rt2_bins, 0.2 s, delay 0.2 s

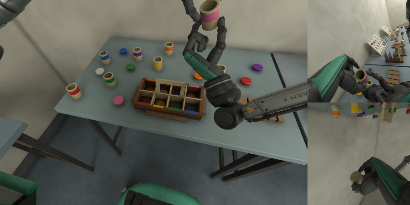R 524 -17 266, 69 -6 72, 30 93 -21, 21, tips 14 22 124, 14 70 125, 7 45 62, -10 43 56, -22 42 51. L 518 -5 307, 10 -47 -88, -63 65 -42, 34, tips 15 -13 124, 15 -80 126, 6 -44 74, -10 -40 66, -21 -39 60. Base. Camera 158 20 429, 56 18 -81, 24 -97 -5

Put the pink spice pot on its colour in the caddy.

0 128 128 128 128 128 128 242 128 128 128 128 128 128 128 128 128 128 128 128 128 128 128 128 128 128 128 128 128 177 128 124 128 128 132 128 128 128 128 128 128 128 128 128 128 128 128 128
